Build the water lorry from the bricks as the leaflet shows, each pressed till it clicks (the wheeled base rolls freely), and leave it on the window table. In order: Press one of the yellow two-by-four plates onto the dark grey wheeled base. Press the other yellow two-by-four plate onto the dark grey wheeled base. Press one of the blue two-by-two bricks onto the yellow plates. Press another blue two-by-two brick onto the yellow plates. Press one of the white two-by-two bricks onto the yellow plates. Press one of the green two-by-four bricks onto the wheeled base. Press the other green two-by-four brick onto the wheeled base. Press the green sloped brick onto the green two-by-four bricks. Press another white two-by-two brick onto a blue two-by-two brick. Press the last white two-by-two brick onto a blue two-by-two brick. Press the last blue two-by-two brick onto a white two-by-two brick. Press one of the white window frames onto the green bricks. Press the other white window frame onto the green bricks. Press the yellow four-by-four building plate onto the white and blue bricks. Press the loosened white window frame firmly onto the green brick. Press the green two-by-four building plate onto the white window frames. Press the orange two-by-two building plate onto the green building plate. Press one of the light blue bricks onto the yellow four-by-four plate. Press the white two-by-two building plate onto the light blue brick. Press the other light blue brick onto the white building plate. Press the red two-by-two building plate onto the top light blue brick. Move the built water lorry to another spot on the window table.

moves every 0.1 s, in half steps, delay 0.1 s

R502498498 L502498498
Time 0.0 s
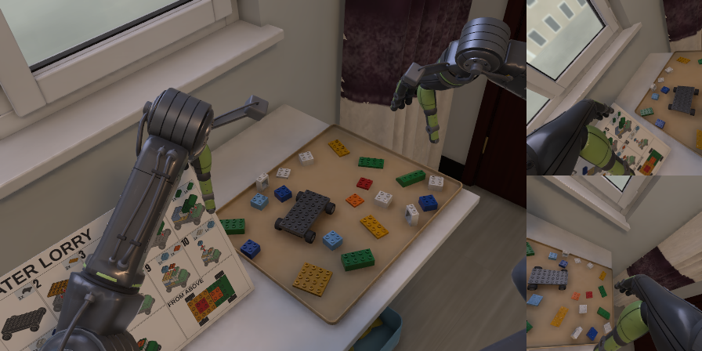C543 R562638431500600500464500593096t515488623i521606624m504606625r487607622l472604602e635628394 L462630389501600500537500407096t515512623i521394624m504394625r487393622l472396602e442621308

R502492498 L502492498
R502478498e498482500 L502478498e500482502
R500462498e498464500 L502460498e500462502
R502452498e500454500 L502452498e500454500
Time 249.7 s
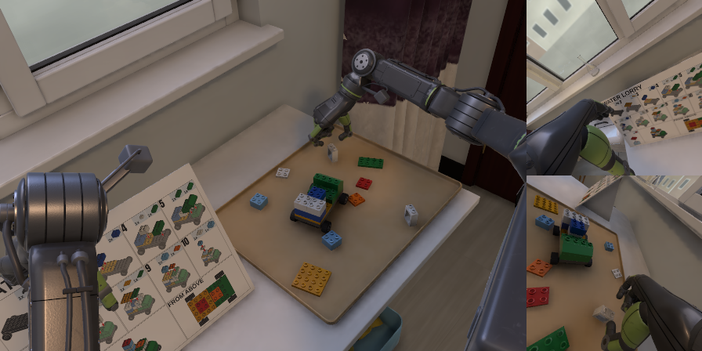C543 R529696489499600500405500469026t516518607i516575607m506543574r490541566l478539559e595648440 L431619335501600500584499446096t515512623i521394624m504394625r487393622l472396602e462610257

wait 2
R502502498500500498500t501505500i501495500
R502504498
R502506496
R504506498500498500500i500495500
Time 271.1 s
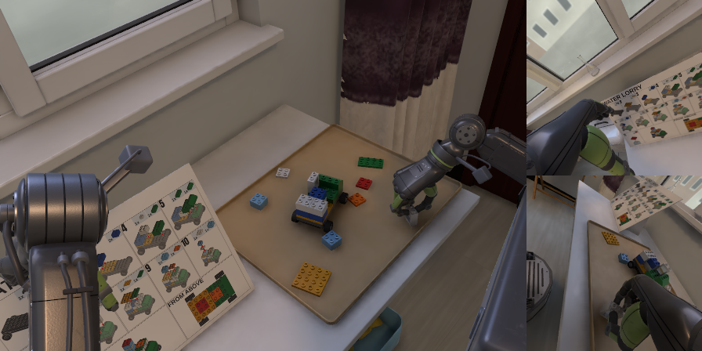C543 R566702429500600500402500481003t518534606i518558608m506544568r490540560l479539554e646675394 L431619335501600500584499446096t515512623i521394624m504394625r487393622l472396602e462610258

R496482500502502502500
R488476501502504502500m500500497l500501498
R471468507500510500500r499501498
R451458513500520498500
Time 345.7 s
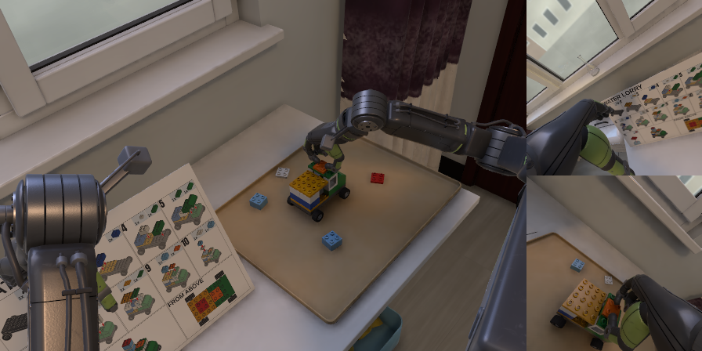C543 R520684454500600501431499572008t517530607i518562608m506545563r490543556l478541550e609663431 L431619335501600500584499446096t515512623i521394624m504394625r487393622l472396602e462610257

R502498498t501510496i501492496
Rt500503499i500497499
R502496498t500499500i500501500
Rt500496501i500503500
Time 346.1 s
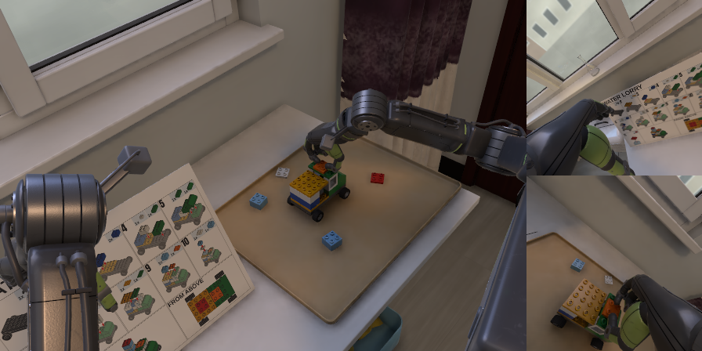C543 R520684454500600501431499572008t517531607i518562608m506545563r490543556l478541550e609663431 L431619335501600500584499446096t515512623i521394624m504394625r487393622l472396602e462610257

R502494500t500494501i500506500
R500492500t500495500i499506500m500499505r500498503l501499503
R500488498t500498499m500499506r500499503l500499503
R500486498m500500506r500498506l501498506
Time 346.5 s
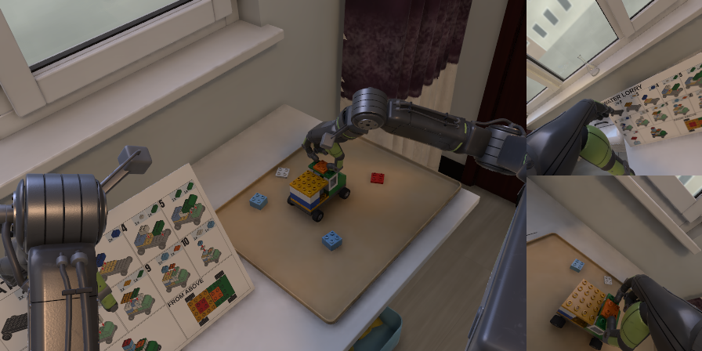C543 R520683454500600501431499572016t517525608i517568608m506544565r490542557l478541552e609662431 L431619335501600500584499446096t515512623i521394624m504394625r487393622l472396602e462610257

R502484500m500500506r500499503l500499503
R502484500m500500505r500500502
R502488498m500499505r500500502l500500502
Rr500500503
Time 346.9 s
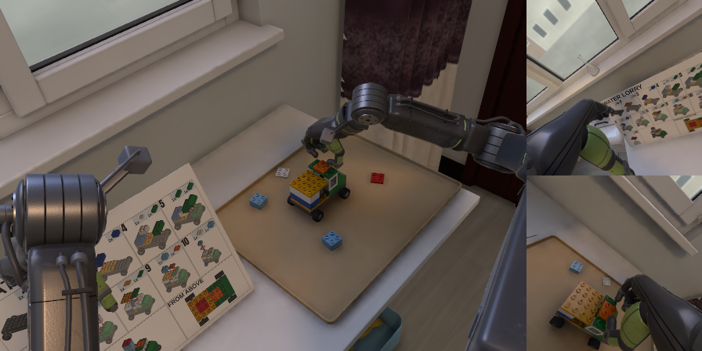C543 R520680454500600501431499572016t517525607i517569608m506544572r490541561l478539556e608661432 L431619335501600500584499446096t515512623i521394624m504394625r487393622l472396602e462610257

Rr500500502
Rr500500502l501500502
R502496500
R502486500
R502478498r500499501l500500501
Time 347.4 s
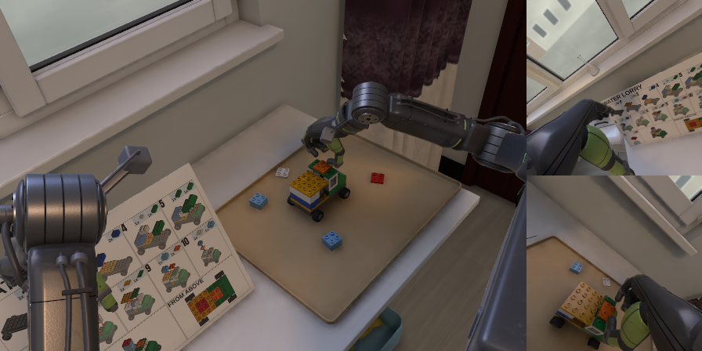C543 R520679454500600501431499572016t517525607i517569608m506543574r490541565l479539559e608661432 L431619335501600500584499446096t515512623i521394624m504394625r487393622l472396602e462610257

R502482498
Rr500499501
hold
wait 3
R500498498t501498503i500503505m500500504
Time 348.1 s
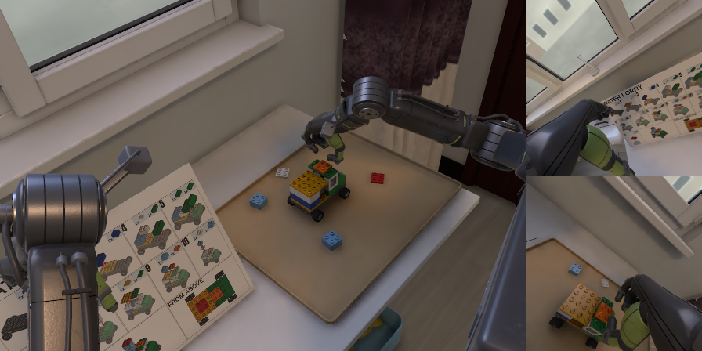C543 R520677454500600501431499572016t517525607i517569608m506543574r490540566l478539560e607660433 L431619335501600500584499446096t515512623i521394624m504394625r487393622l472396602e462610257

Rt501489513i500515515m499502521
Rt500475517i502528517m498523542
Rt499468513i504531510m500555545
Rt499474505i506521502m501554530
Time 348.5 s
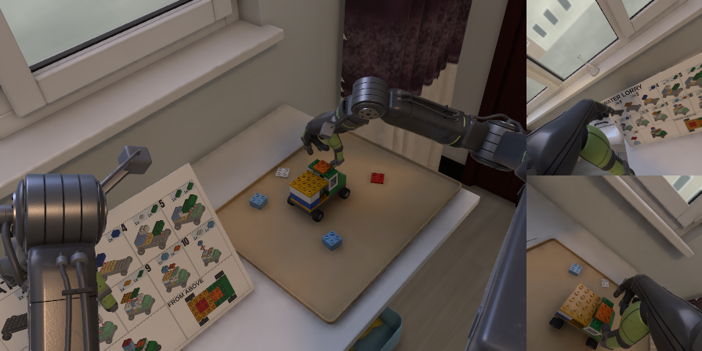C543 R520677454500600501431499572047t518509622i517591625m505552606r490540566l478539560e607660433 L431619335501600500584499446096t515512623i521394624m504394625r487393622l472396602e462610257

Rt498486499i505510498m502538510
Rt498494498m501519500
hold
R502496498t499505501i501495500m500494499
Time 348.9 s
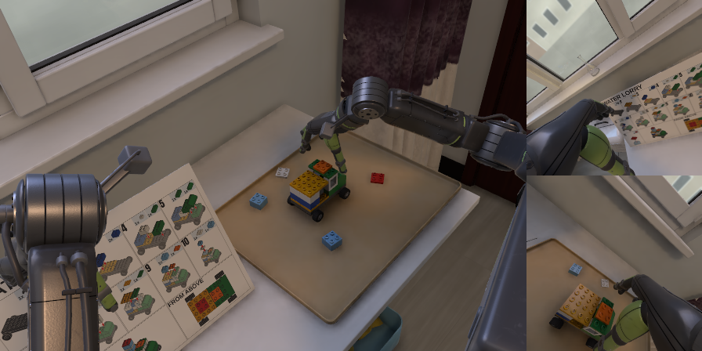C543 R520677454500600501431499572096t515489623i523603625m506603626r490540566l478539560e607660433 L431619335501600500584499446096t515512623i521394624m504394625r487393622l472396602e462610257

R501488492t500516501i501489500m500488500
R502482480t500516501m500488500
R503490451500502500500t500513500m500488500
R502504423500506500500t500512500i500493499m500488500
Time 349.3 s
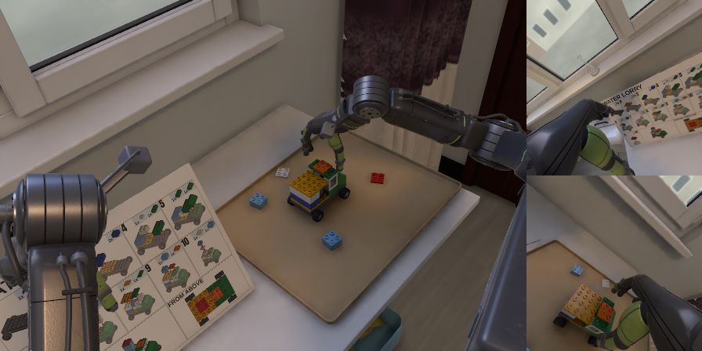C543 R520675451500600501431499573074t515503624i524592626m506593625r490540566l478539560e606660433 L431619335501600500584499446096t515512623i521394624m504394625r487393622l472396602e462610257

R500518409500510500500t500512500i500488500m500488500
R502526407500510500500t500506500i500488500m500494500
R502536409498510498500t500504500i500495500m500495500
R501544415498510498500t500503500i500495500m500496500
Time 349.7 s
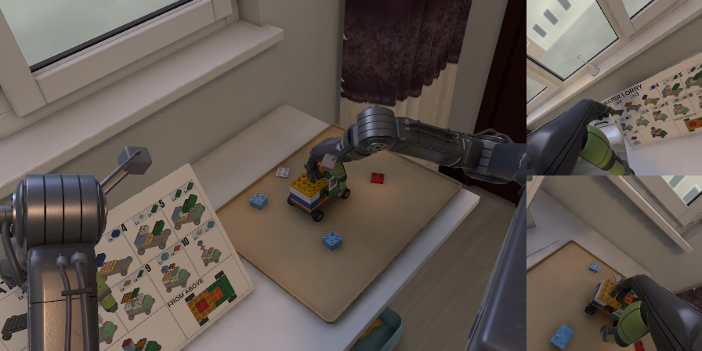C543 R520679431500600501436499577052t515514624i524580625m506580625r490540566l478539560e602666429 L431619335501600500584499446096t515512623i521394624m504394625r487393622l472396602e462610257

R502556431500508500500t500507499m500496499r500500499l501500499
R502564447500506500500t500502500m500498500r500500501l501500500
R501554472t501510499i499494499m500494499r500500499l500500499
R501538492t500498501i500499500m500500501r500500501l500500501
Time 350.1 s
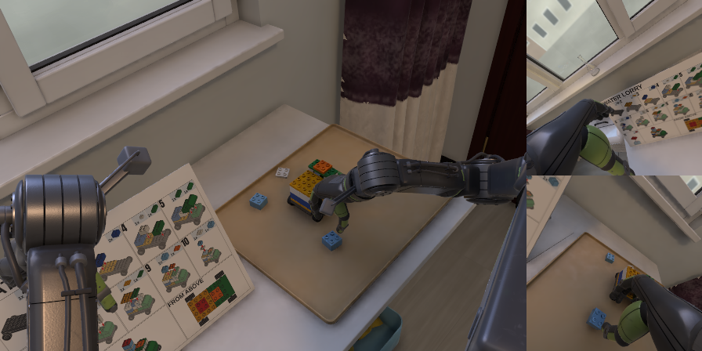C543 R520692417500600501441500581043t515518624i524577625m506576625r490540566l479539559e600675422 L431619334501600500584499446096t515512623i521394624m504394625r487393622l472396602e462610257

R502520500t500498500i500501500
hold
hold
Rt500499500
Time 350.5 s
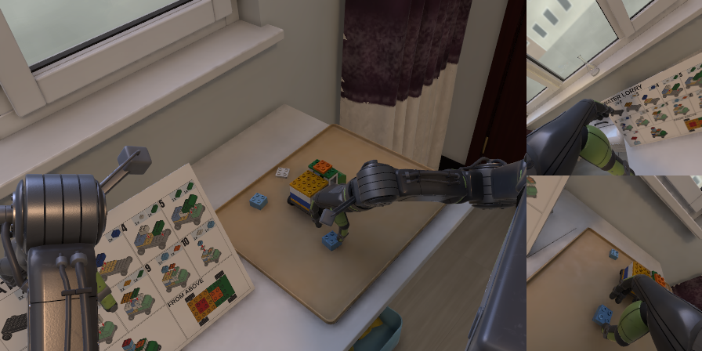C543 R520696417500600500441500581044t515517624i524577625m506576626r490540567l479539560e602676420 L431619335501600500584499446096t515512623i521394624m504394625r487393622l472396602e462610257

hold
hold
R502498502
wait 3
R504506498
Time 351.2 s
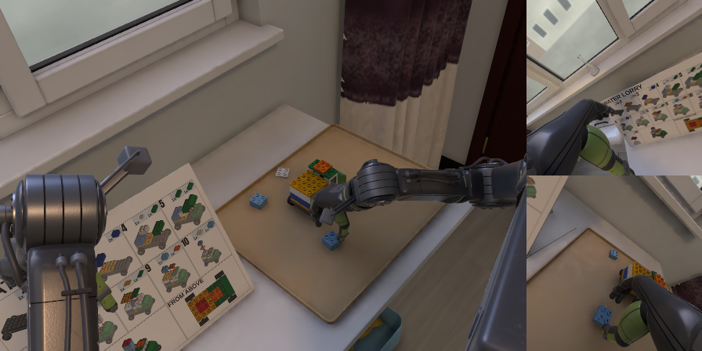C543 R520696417500600500441500581045t515517624i524577625m506576626r490540567l479539560e603676420 L431619335501600500584499446096t515512623i521394624m504394625r487393622l472396602e462610257

R504514496500502500500
R504524496
R504530498498502502500
R504526500
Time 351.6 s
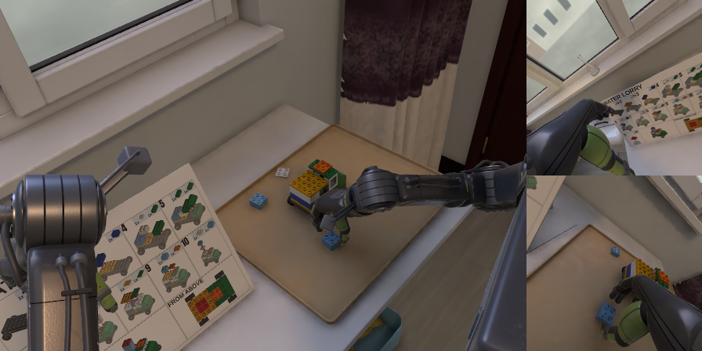C543 R520700417500600500441500581045t515517624i524577625m506576626r490540567l479539560e604677419 L431619335501600500584499446096t515512623i521394624m504394625r487393622l472396602e462610257

R502516500e504498502
hold
hold
hold
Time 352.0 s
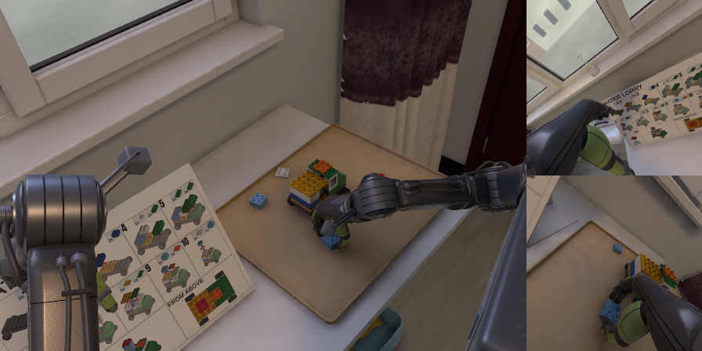C543 R520704417500600500442500581045t515517624i524577625m506576626r490540567l479539560e606677419 L431619335501600500584499446096t515512623i521394624m504394625r487393622l472396602e462611257

Rt500505500i500495500m500494500
hold
Rt500505500i500495500
Rt500504500i500495500m500494499
Rt500504500i500495500m500494500
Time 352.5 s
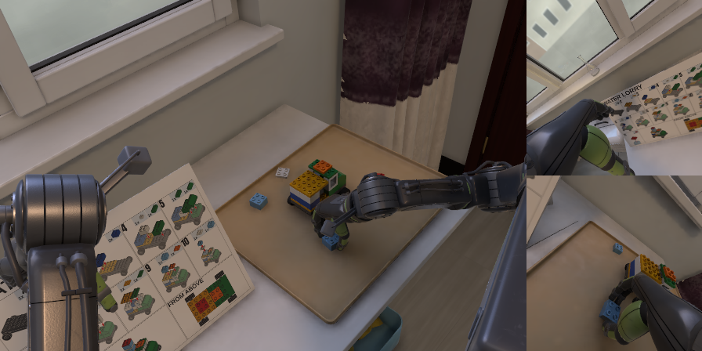C543 R520704417500600500442500581035t515522624i524572625m506571626r490540567l479539560e606677419 L431619335501600500584499446096t515512623i521394624m504394625r487393622l472396602e462610257

Rt500504500i500495500
Rt500499500i500495500m501500500
Rt500501500i500499500m500498499
Rt501514497i499494498m500492497r500500498l500500498
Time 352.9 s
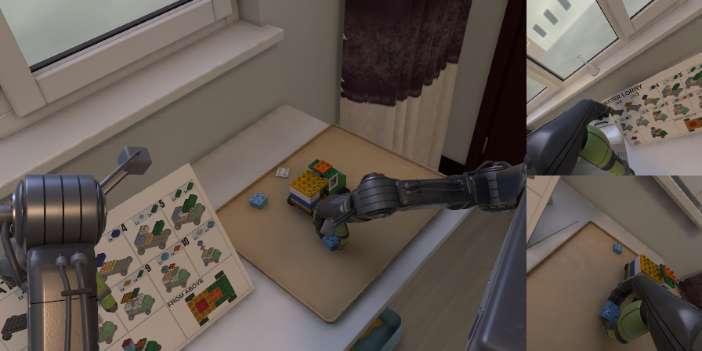C543 R520704417500600500442500581030t515522625i524567626m507567626r490540567l479539560e606677419 L431619335501600500584499446096t515512623i521394624m504394625r487393622l472396602e462610257

Rt503529491i498489496m499486494r500500497
Rt504538485i498484494m499482492l501500497
Rt504536486i498484495r500500497l501501497
Ri498483494r500500497
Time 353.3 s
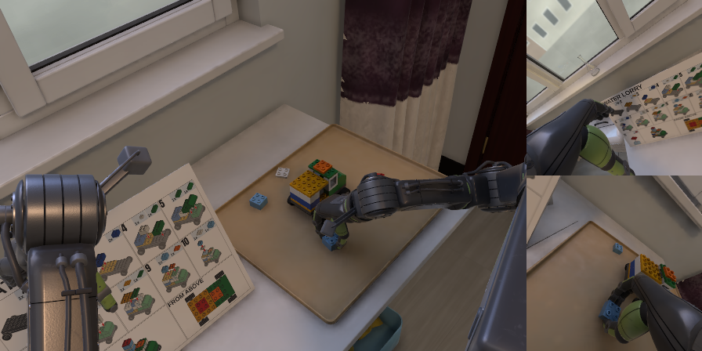C543 R520704417500600500442500581026t515525624i523566625m507566625r490540564l479539558e606677419 L431619335501600500584499446096t515512623i521394624m504394625r487393622l472396602e462611257

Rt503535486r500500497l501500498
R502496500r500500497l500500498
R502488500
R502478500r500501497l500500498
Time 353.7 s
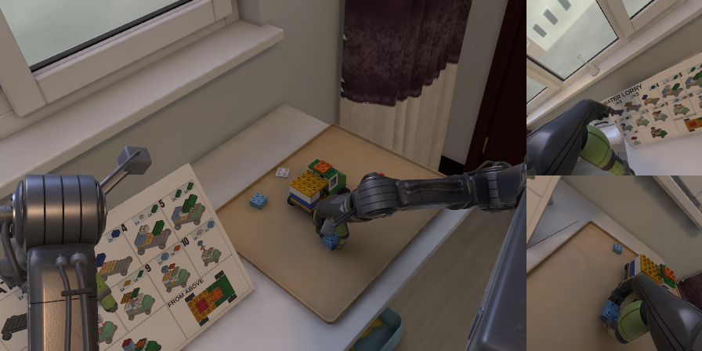C543 R521703417500600500442500581025t515525624i523566625m507566625r490540560l479540555e606677419 L431619335501600500584499446096t515512623i521394624m504394625r487393622l472396602e462611257

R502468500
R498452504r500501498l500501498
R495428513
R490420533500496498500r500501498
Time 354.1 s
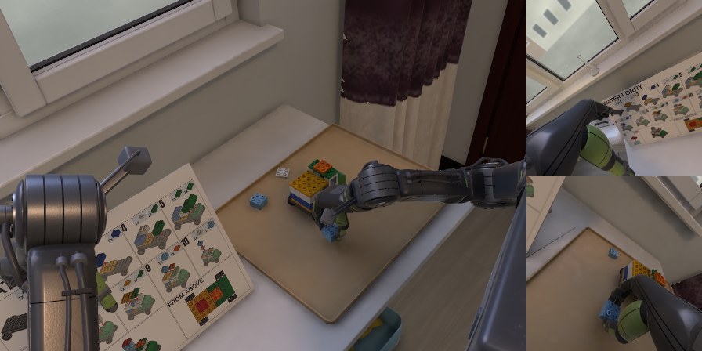C543 R520695418499600500442500581025t515525624i523566625m507566625r490541558l479540553e603676420 L431619335501600500584499446096t515512623i521394624m504394625r487393622l472396602e462611257

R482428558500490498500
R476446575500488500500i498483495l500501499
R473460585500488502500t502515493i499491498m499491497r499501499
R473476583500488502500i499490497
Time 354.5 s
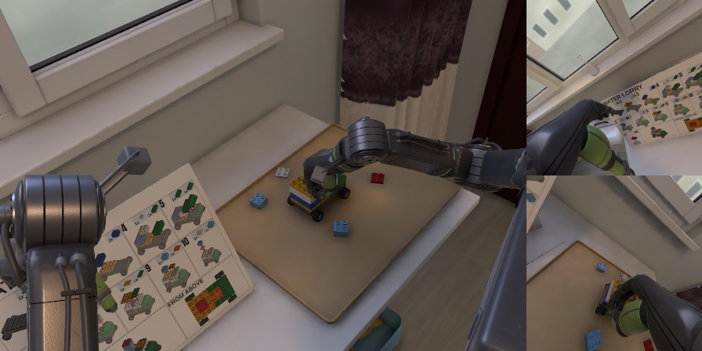C543 R515681431500600500436501577000t517548617i522556622m506552619r490542556l478541551e597669427 L431619335501600500584499446096t515512623i521394624m504394625r487393622l472396602e462610257

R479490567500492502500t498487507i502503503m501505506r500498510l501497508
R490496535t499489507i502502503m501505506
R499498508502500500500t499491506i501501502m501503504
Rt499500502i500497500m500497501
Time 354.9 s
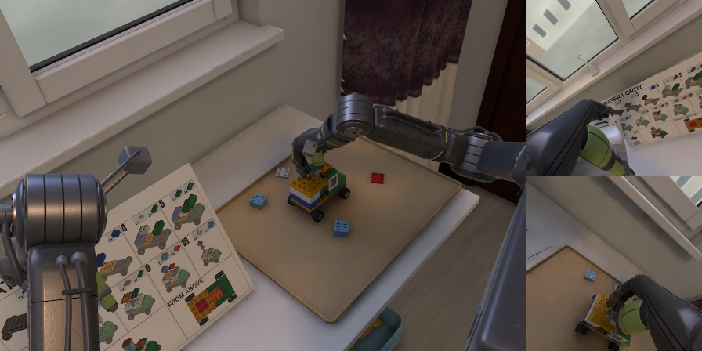C543 R512679443500600499433500574002t515539623i524558625m506555625r490540565l479539558e596665430 L431619335501600500584499446096t515512623i521394624m504394625r487393622l472396602e462611257

Rt500504501i500494500m500495500
R504496496500498500500t500489500i500510500m500513500
R511494489500496500500t500477500i500517500m500521500
R520496478500488500500
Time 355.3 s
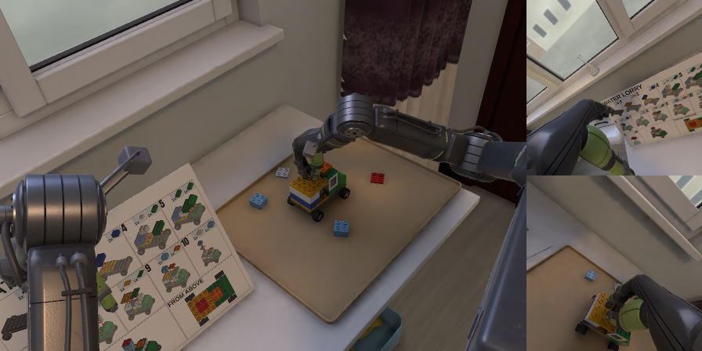C543 R512678442500600500432500573008t515536625i524558626m506558625r490540566l479539559e596665430 L431619335501600500584499446096t515512623i521394624m504394625r487393622l472396602e462610257

R530504464500474500500i500514500m500514500
R538510458500464500500
R538512458500458502500
R536518458498456502500
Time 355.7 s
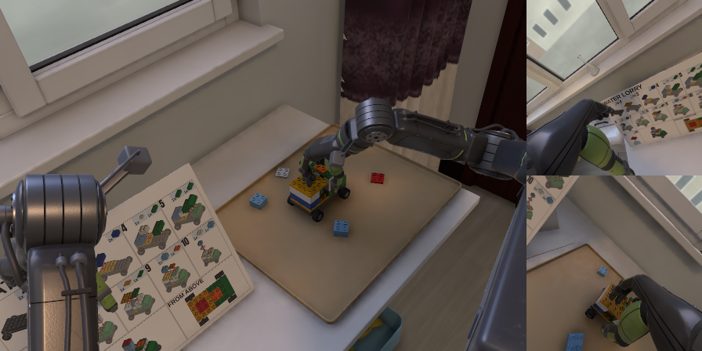C543 R518680434500600500418500557044t515517624i524576626m506576625r490540566l479539559e605664430 L431619335501600500584499446096t515512623i521394624m504394625r487393622l472396602e462610257

R536526460498454500500
R530538464500458500500
R523552473500468500500
R516554480500478500500
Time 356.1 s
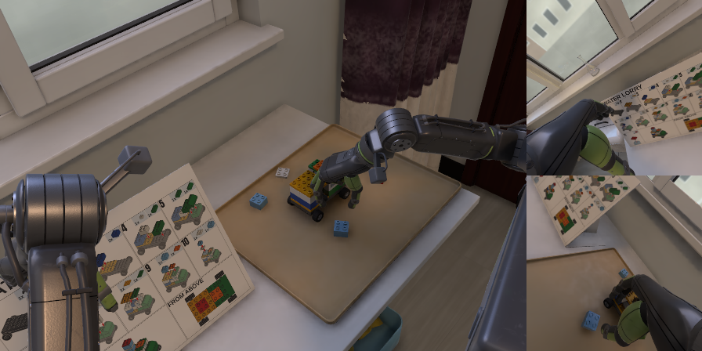C543 R525687426500600500404500528045t515517624i524576626m506577625r490540566l479539559e620661429 L431619335501600500584499446096t515512623i521394624m504394625r487393622l472396602e462610257

R509544491
R504528498
hold
hold
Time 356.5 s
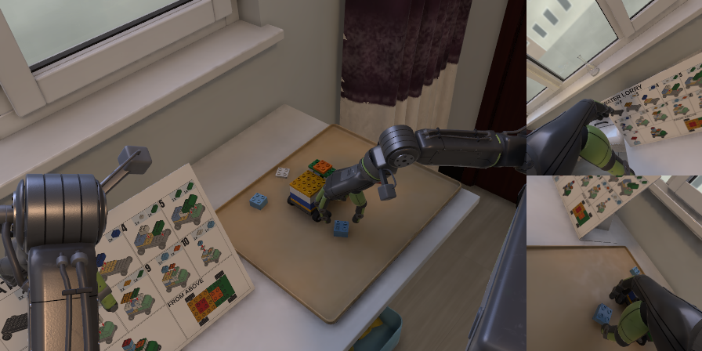C543 R527696425500600500402500521045t515517624i524576626m506577625r490540566l479539559e625662427 L431619335501600500584499446096t515512623i521394624m504394625r487393622l472396602e462611257

hold
R502506498
R502514498
R502524498
R500530500
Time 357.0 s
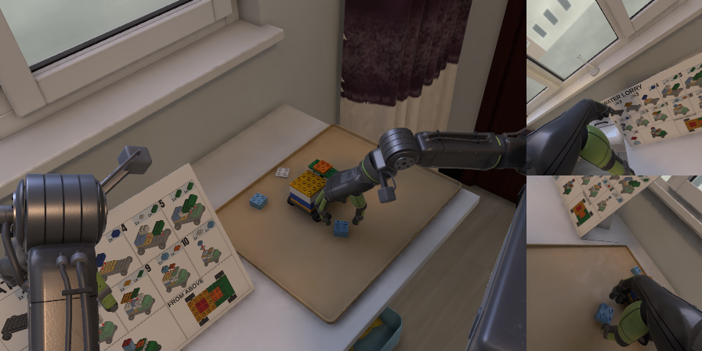C543 R527698425500600500402500521045t515517624i524576626m506577625r490540566l479539559e625663426 L431619335501600500584499446096t515512623i521394624m504394625r487393622l472396602e462611257

R500526500
R502516498
hold
hold
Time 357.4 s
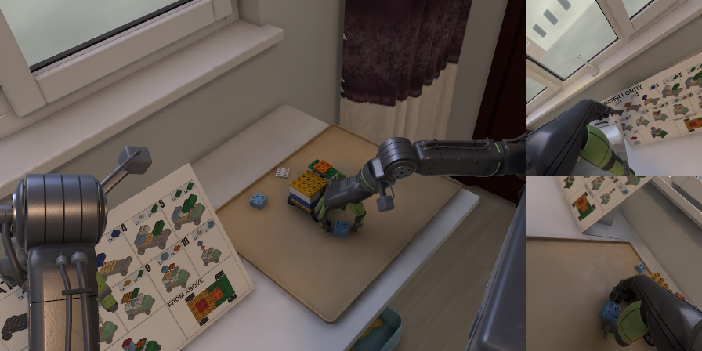C543 R527703425500600500402500521045t515517624i524576626m506577625r490540566l479539559e626665425 L431619335501600500584499446096t515512623i521394624m504394625r487393622l472396602e462611257

hold
Rt500506500i500495500m500495500
hold
Rt500506500i500494500m500495500
Rt500505500i500494500m500495500
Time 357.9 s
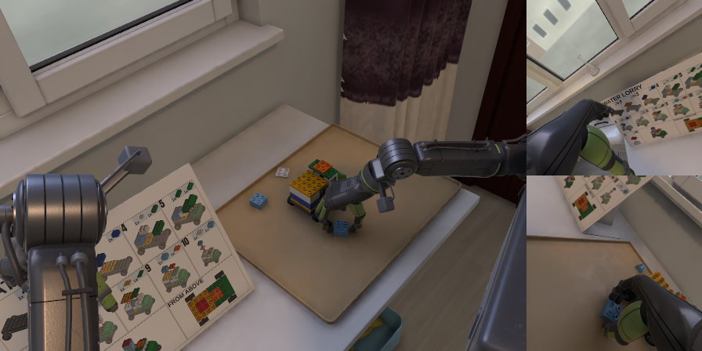C543 R527704425500600500402500521038t515521624i524573626m506573625r490540566l479539559e626665425 L431619335501600500584499446096t515512623i521394624m504394625r487393622l472396602e462611257

Rt500504500i500494500m500495500
Rt500504500i500494500m500495500
Rt500499500i500499500m500495500
Rt501513497i499493498m500494498r500501499l500501499
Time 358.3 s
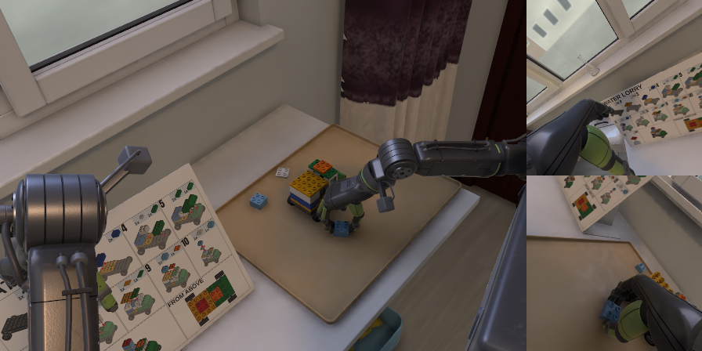C543 R527703425500600500402500521029t515524625i524568626m506569626r490540566l479539559e626665425 L431619335501600500584499446096t515512623i521394624m504394625r487393622l472396602e462611257

Rt503528491i498487496m500489495r500500497l500501498
Rt504539485i497482494m499485493l501500497
Rt504537485m499485493r500500497l501500497
Ri497481494m499483493r500500497
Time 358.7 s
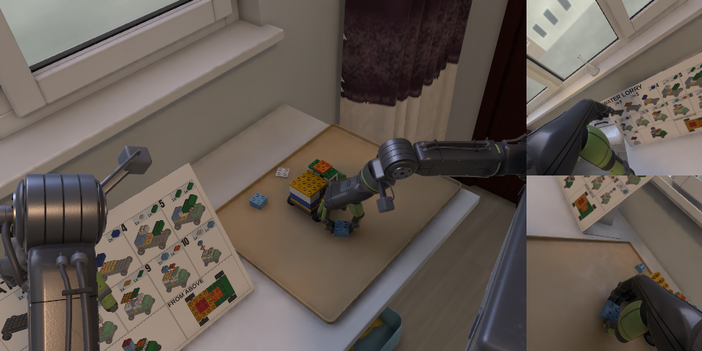C543 R527703425500600500402500521026t515526624i524566625m506567625r490540564l479539557e626665425 L431619335501600500584499446096t515512623i521394624m504394625r487393622l472396602e462611257

R502494500t504536485r500500497l500500498
R502488500i498480493r500500497l500500498
R500480500
R500470498r500501497l500501498
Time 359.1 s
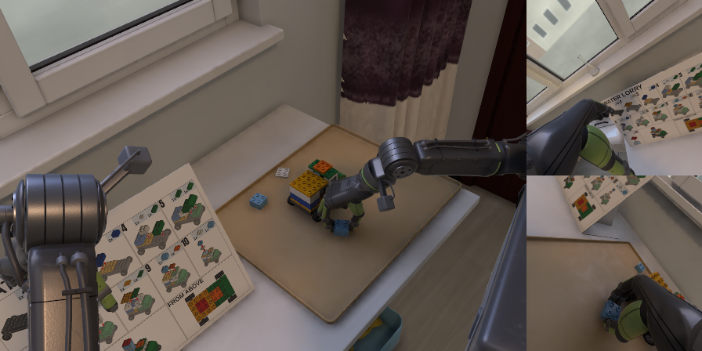C543 R527703425500600500402500521025t515527624i523567626m506567625r490540560l479539555e626664425 L431619335501600500584499446096t515512623i521394624m504394625r487393622l472396602e462611257

R500454500500502500500
R497434506500506500500
R488428515498516500500r499501498l500501498
R479436526500530500500
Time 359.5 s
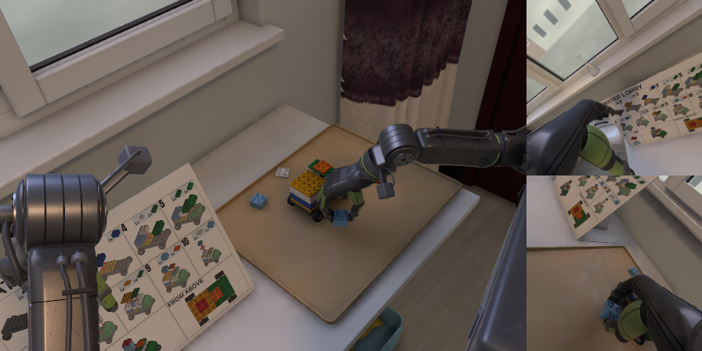C543 R526693425500600500403500524025t515526624i524566626m506567625r490541558l479540553e624662428 L431619335501600500584499446096t515512623i521394624m504394625r487393622l472396602e462611257

R472450535500540500500
R466462540500542500500r500502499l500501499
R465470544500544500500
R463478546502544498500
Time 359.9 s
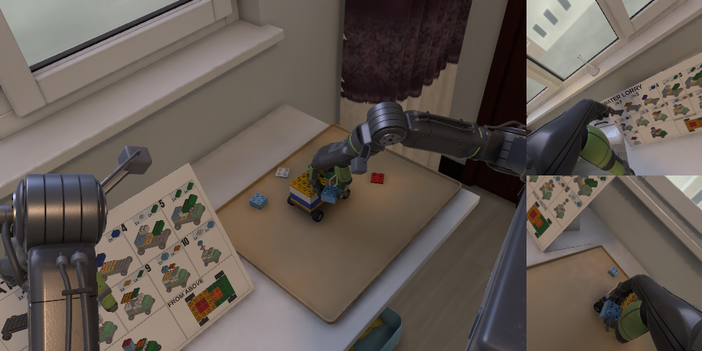C543 R520681433500600500413500549025t515526624i524566626m506567625r490542556l478541551e611663430 L431619335501600500584499446096t515512623i521394624m504394625r487393622l472396602e462611257

R465486546502536498500
R468494540500526500500
R479504528500516502500
R491512513502506502500
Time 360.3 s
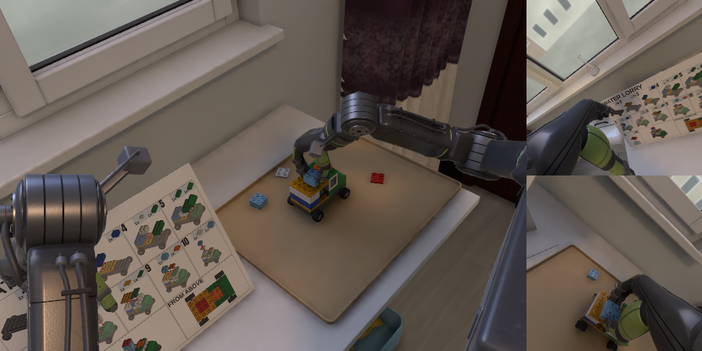C543 R512679443500600499430501571025t515526624i524566626m506567625r490543556l478542550e598665431 L431619335501600500584499446096t515512623i521394624m504394625r487393622l472396602e462610257

R498512504502502500500
hold
hold
R502498498
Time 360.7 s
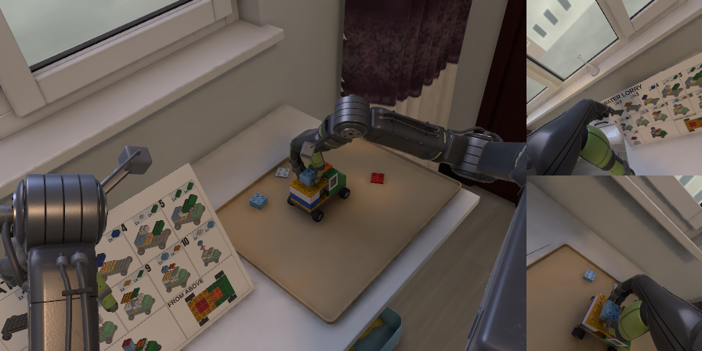C543 R511681445500600500432500573025t515526624i524566626m506567625r490543556l478542550e597665430 L431619335501600500584499446096t515512623i521394624m504394625r487393622l472396602e462610257

hold
R502498500498502502500
R502498500496504504500
hold
R500502500
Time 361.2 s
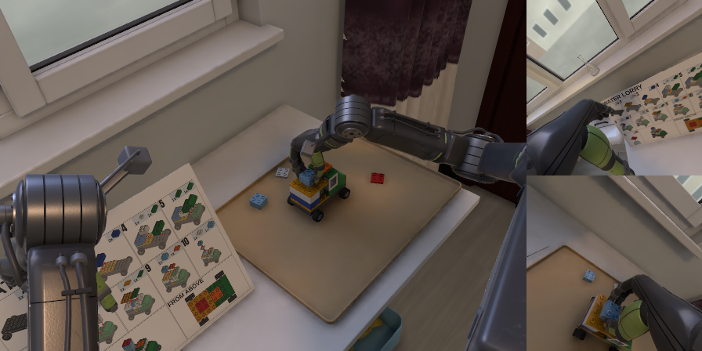C543 R511681445499600498433500575025t515526624i524566626m506567625r490543556l478542550e597666430 L431619335501600500584499446096t515512623i521394624m504394625r487393622l472396602e462610257

R500504502
R502504502
R504502500500496500500
R504502498500490500500
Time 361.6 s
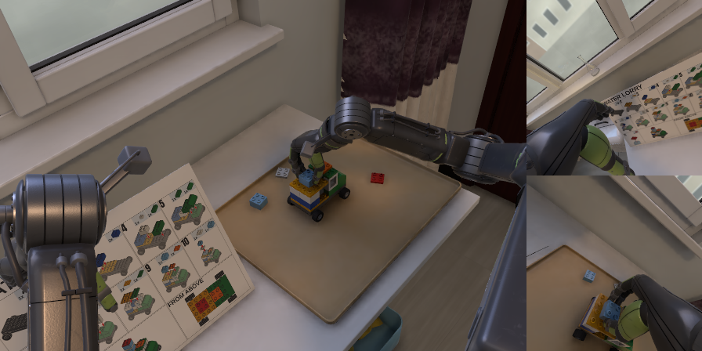C543 R510682445498600498433500574025t515526624i524566626m506567625r490543556l478542550e597666430 L431619335501600500584499446096t515512623i521394624m504394625r487393622l472396602e462610257

R502502498498496500500
R500500498498516500500
R500506500500518500500
R500514500498502498500
